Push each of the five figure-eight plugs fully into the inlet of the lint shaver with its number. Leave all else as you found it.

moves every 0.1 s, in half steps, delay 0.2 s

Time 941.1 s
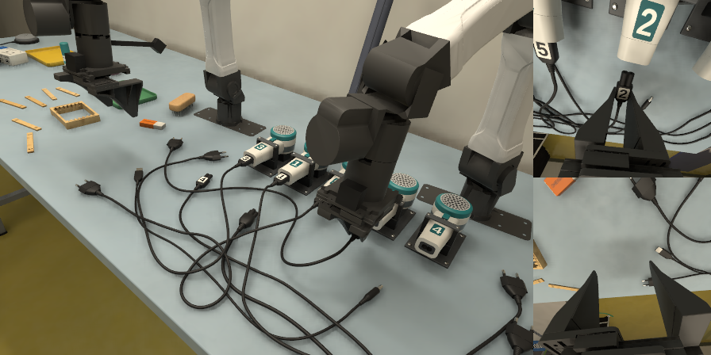C534 R433583425493600496585504447075 L543597354490599491580503440019

L504498505
L508502510499502498500
L512504515
L514506516501502497500
L514504514501502497500
L511502513499502498500
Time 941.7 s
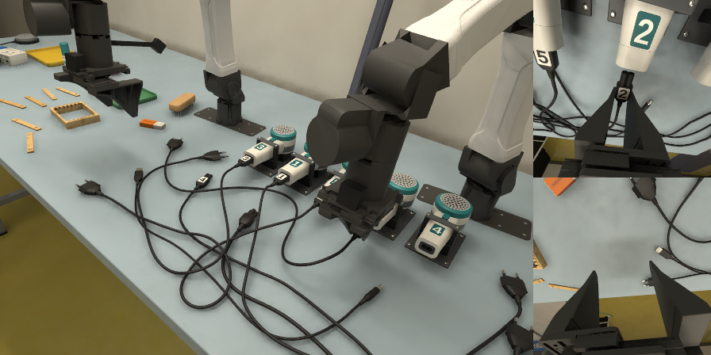C534 R433583425493600496585504447075 L545598357492599492580502440019

L510500511
L508500510
L507498508500502500500
L517498517506502494500
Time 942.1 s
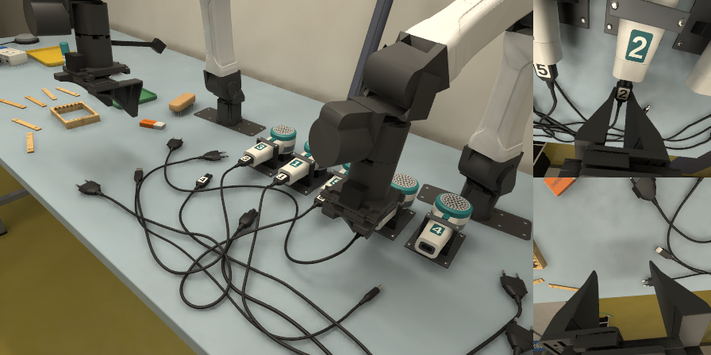C534 R433583425493600496585504447075 L546599358493599493579501439019

L527498526511502490500
L527498526
hold
L521498518
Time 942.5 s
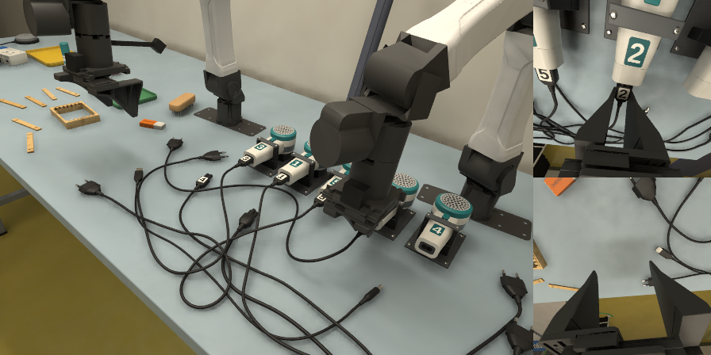C534 R433583425493600496585504447075 L548599360494600495579502439019

hold
L525498523507502491500
L548498538512502485500
L574496558515502477500
L601492578526502465500
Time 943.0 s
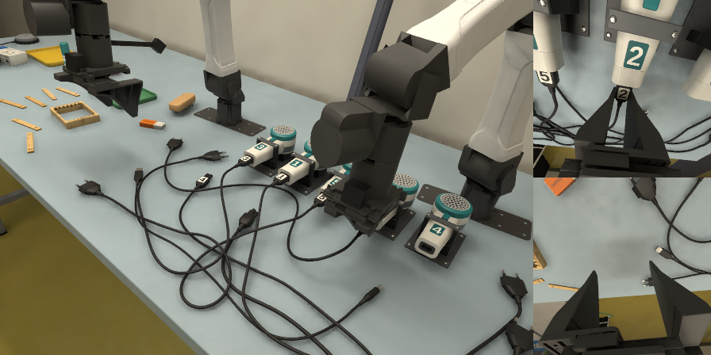C534 R433583425493600496585504447075 L548599360494600495579502439019

L628488600539504450500
L655478622553504434500
L682466643563504422500
L706454663574502409500
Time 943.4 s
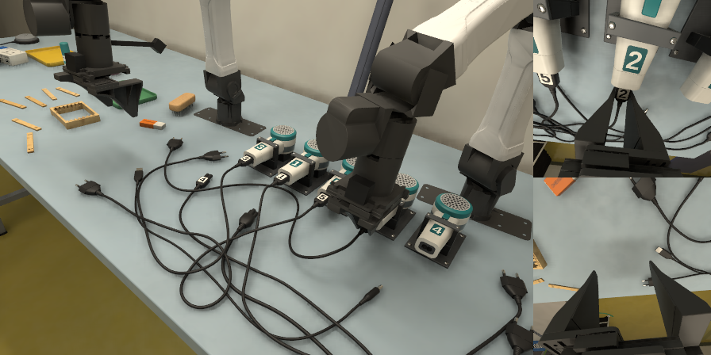C534 R433583425493600496585504447075 L549599361493600493579502439019

L727442679581502400500
L727436679582502398500
L721436675581500400500
L698448658572500410500
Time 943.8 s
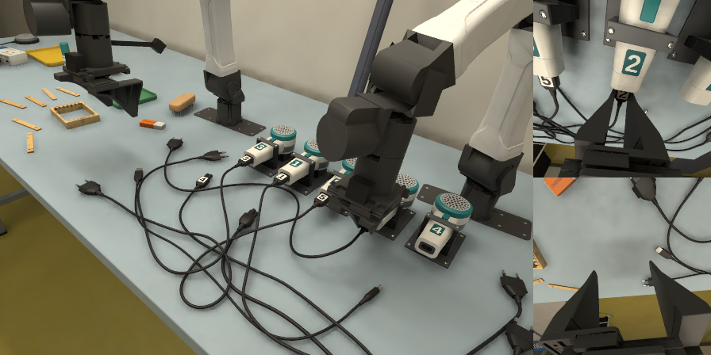C534 R433583425493600496585504447075 L549599361493600494579502439019

L669462638563500422500
L648474621553502434500
L624484602544502446500
L598490582536502457500
L571494561524502468500
L546496539514500480500
L518498515505500492500
L491496493497500503500
L472492476490498512500
L484494486494500506500
L498496501498500501500
L503498501500500500500
L503498501
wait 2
R507500491498490501460
R517504481498482501460
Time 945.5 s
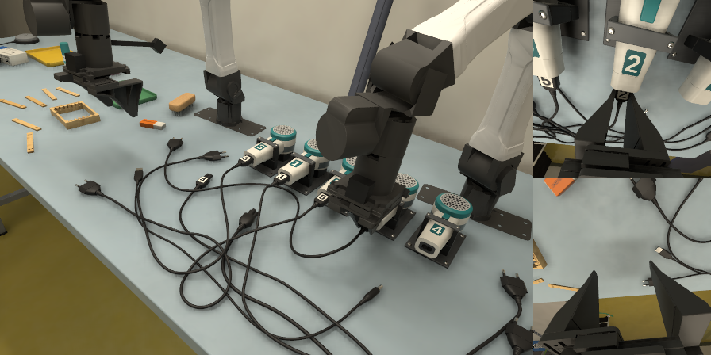C534 R433583425493600496585504447075 L548599360492599492579502439019

R522508477498474501460
R526510473497468499480
R530516472499464498500
R533520469501460496500
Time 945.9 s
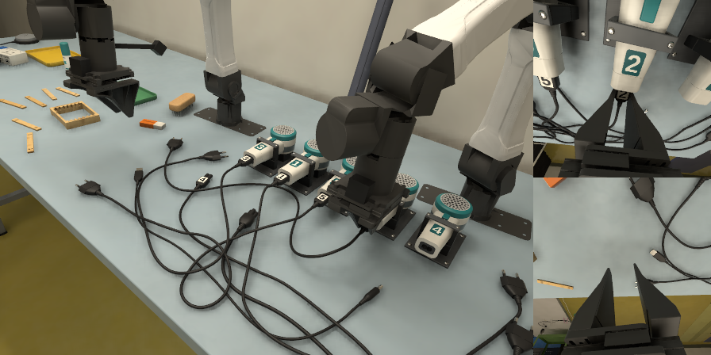C534 R436584421494600495591503459024 L548599360492599492579502439019

R535522468501458496500
R535522466501456496500
R535524466501456496500
R535524466501456496500
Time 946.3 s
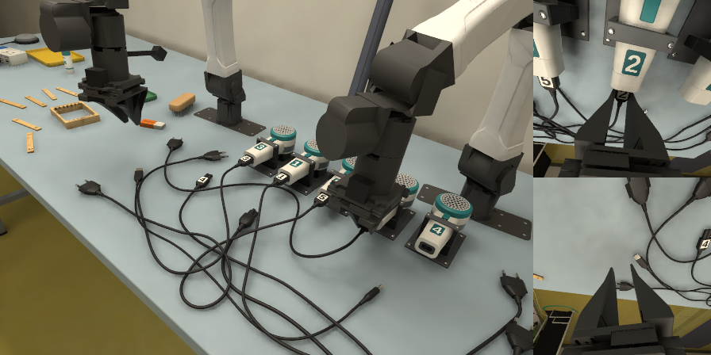C534 R442586415496600493599503484024 L548599360492599492579502439019

R535524468501456497500
R536520465501456497500
R535518462499456496500
R534514460497456497500
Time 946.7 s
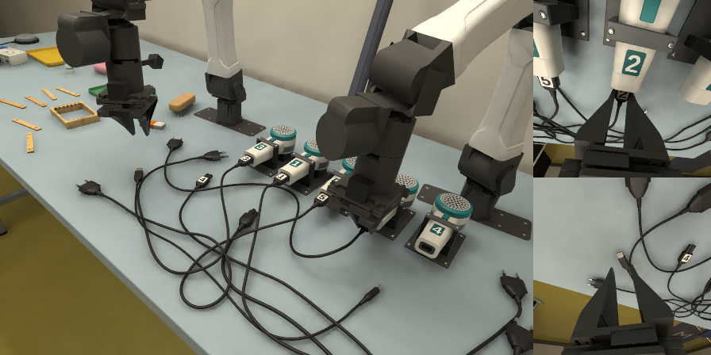C534 R449590408499600492599502515024 L548599360492599492579502439019

R532512459497456499500
R533512456497456499500
R533514456497456499500
R533512456495456498500
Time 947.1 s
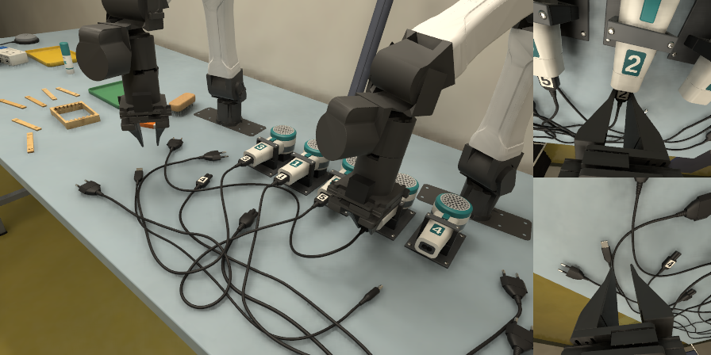C534 R454592402502600492591501542024 L548599360492599492579502439019

R533512456495456498500
R533512456497458497500
R530512459497460499500
R528514464497466499500
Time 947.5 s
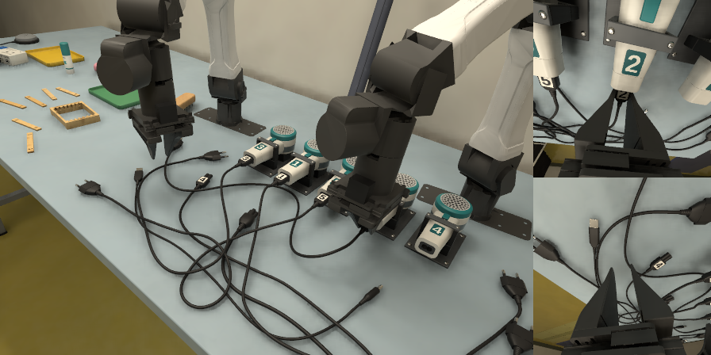C534 R460594396505600492578501562024 L548599360492599492579502439019

R524522478499472498500
R521532488501478497500
R515532495
R511530502
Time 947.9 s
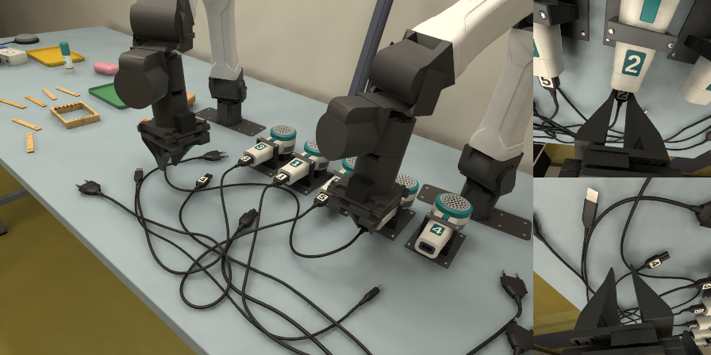C534 R464597392507599492565502576024 L548599360492599492579502439019

hold
hold
hold
R509526501503496497500
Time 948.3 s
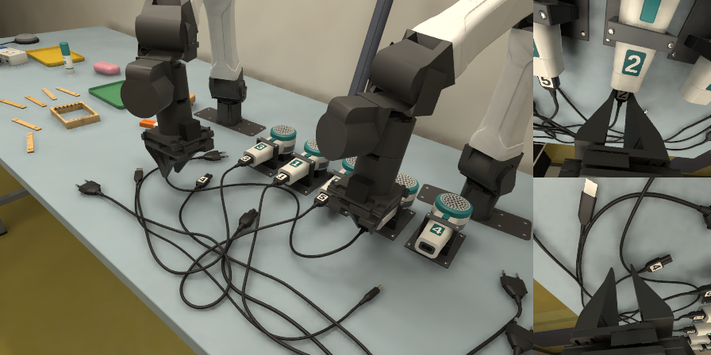C534 R464599392507599492564502577024 L548599360492599492579502439019

R509538501
R508546504501496497500
R505542502
R505536502
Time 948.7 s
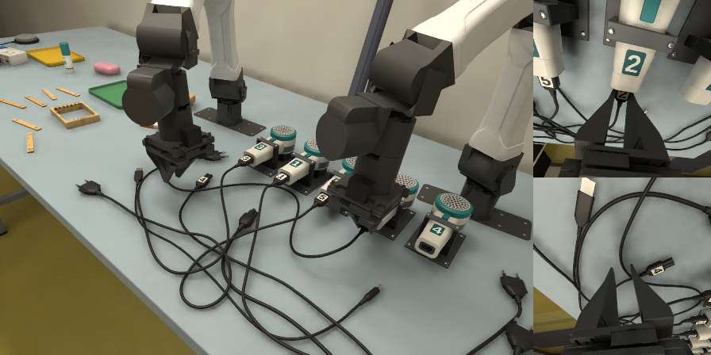C534 R465603392507599492564501577024 L548599360492599492579502439019

R506526500
hold
R506514504
hold
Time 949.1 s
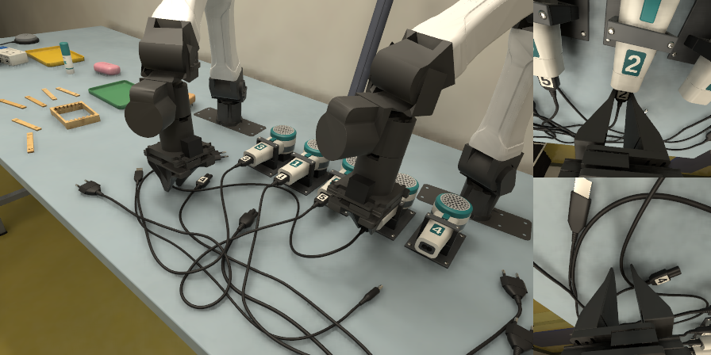C534 R465607391507599491563502577024 L548599360492599492579502439019

hold
R506512504503498497481
hold
hold
hold
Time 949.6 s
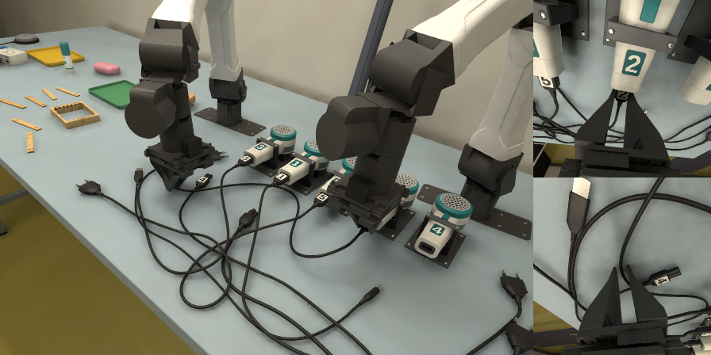C534 R465607392508599492563502577004 L548599360492599492579502439019

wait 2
R505508502
R507488502499496498500
R510468503497494499500
R516462522497488499500
R523464539497482499500
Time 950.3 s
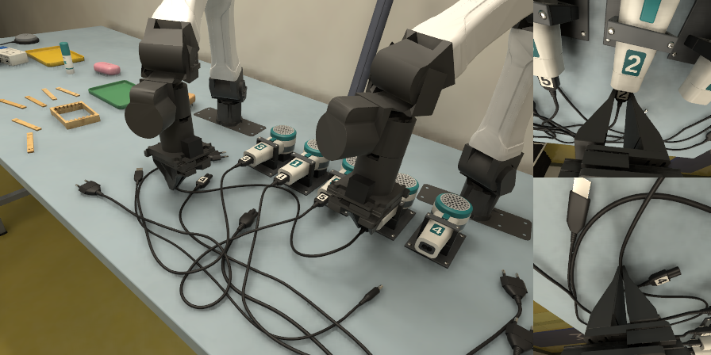C534 R465606392508599493563501578004 L548599360492599492579502439019

R530478559497474499500
R535492572497470499500
R537502578500468500500
R534506571502472499500
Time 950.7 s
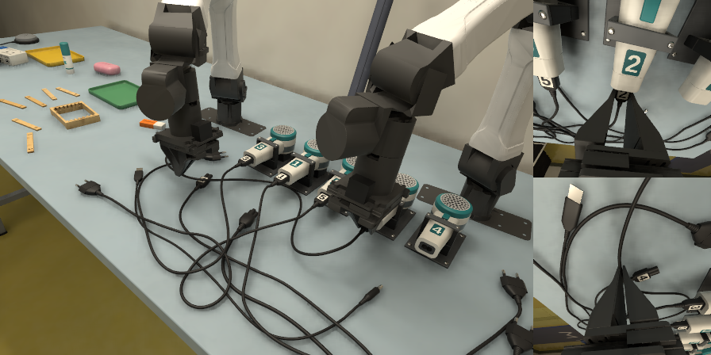C534 R469602402508599493551502586004 L548599360492599492579502439019

R528516554501478497500
R520526537501484497500
R513530523
R507528514504494499500
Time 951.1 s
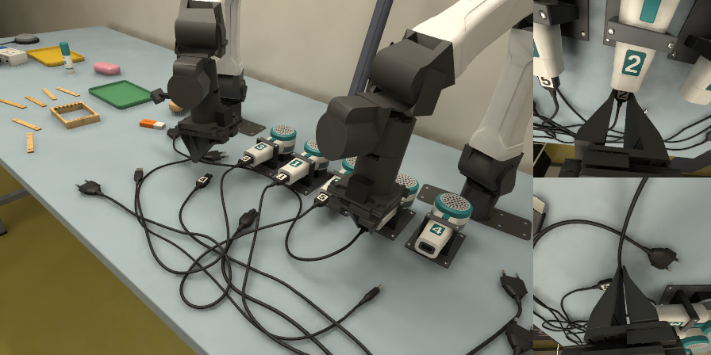C534 R474604412509599495539501592004 L548599360492599492579502439019

hold
R506510504
hold
hold
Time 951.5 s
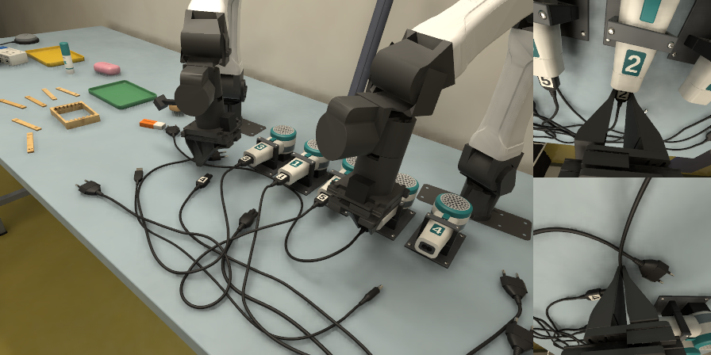C534 R474607414509599496537500593004 L548599360492599492579502439019

R504508505501498497514 L503498501500500500517
hold
hold
hold
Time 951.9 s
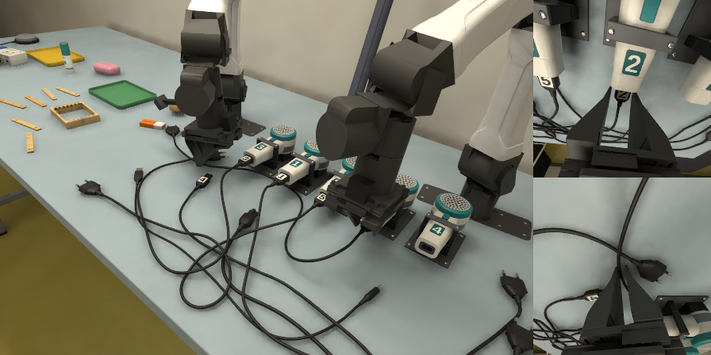C534 R475607415511599498537498593017 L549599360492599492579502439036

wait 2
R496486495498500501500 L496476495499500503496
R491464499498502501500 L487458492497500503500
R481444501496504501500 L468452501497498503500
R464434500494508502500 L450460514498494505500
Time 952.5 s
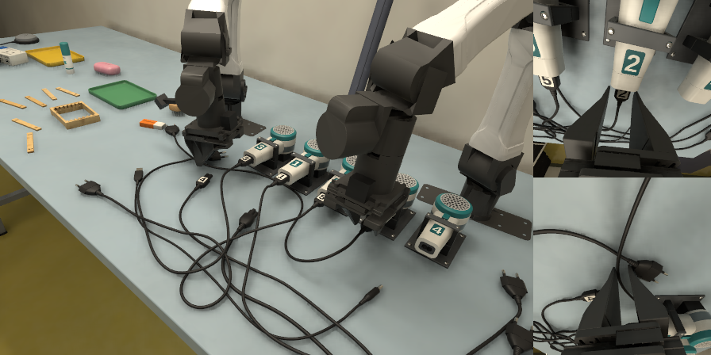C534 R474605416511599500538496592018 L548596360492599492579501439032

R438440510495514504500 L426476531499492504500
R415450523498520505500 L407490542498490507500
R401460532502522506500 L401500551498488505500
R400464534504522505500 L402502557499486504500
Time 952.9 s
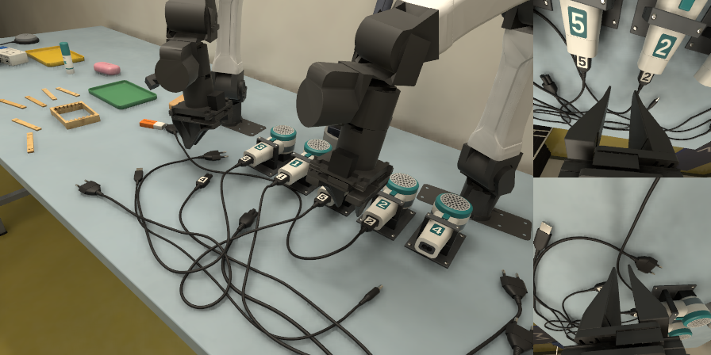C534 R464596419509600498546498589018 L536591365488599491582504443032

R402464534503522503500 L400502558499486504500
R403468533503524503500 L397500557498486507500
R413472530503520503500 L396500559498486507500
R427474527501516504500 L397502561498484505500
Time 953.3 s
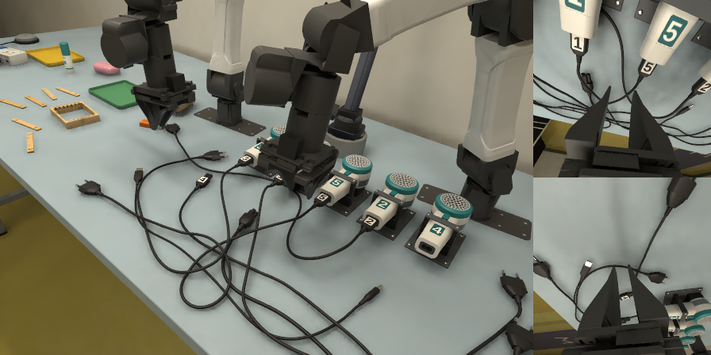C534 R446589425507600498559498581018 L517591375485598489586508450032

R444478520501512504500 L398504560498484505500
R459482515501510502500 L398504560498486505500
R474490510 L397504563498486505500
L401506561498486505500
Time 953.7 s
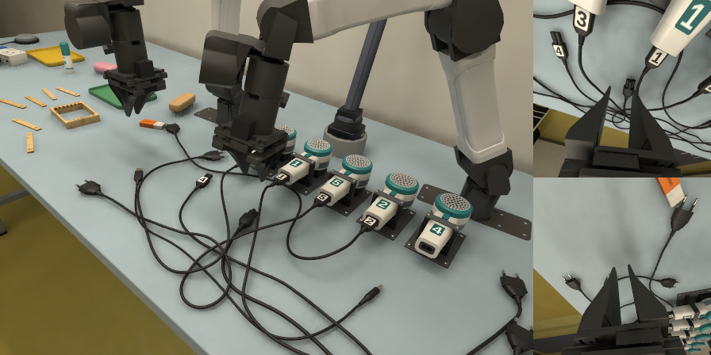C534 R436586429505600498566498575018 L497590386481597487590513459032

R494496502503500501500 L414514555497488503500
L431522544498490501500
L455534529499492496500
L476544517498496494500
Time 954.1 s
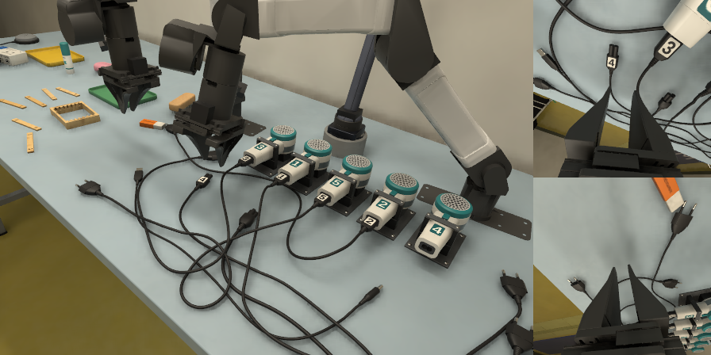C534 R435585430505600498567498574018 L479591397477596485593517466032

R496498499 L495546508497498491500
L503542503
L503530503498500494500
R496498499
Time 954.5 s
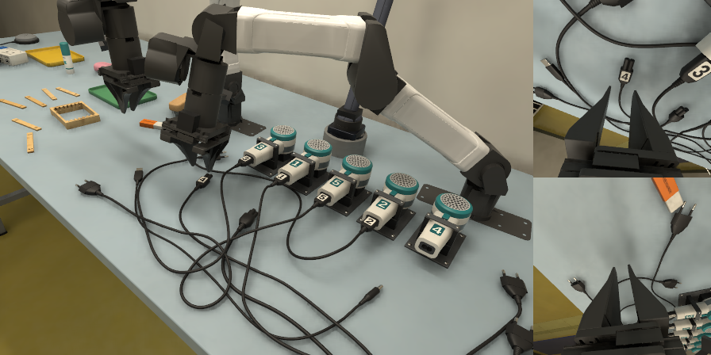C534 R435585430505600498567498574018 L477597398480597484594514467032

hold
hold
L499518498501498496500
L499526496502498493500
L500538500501500491500
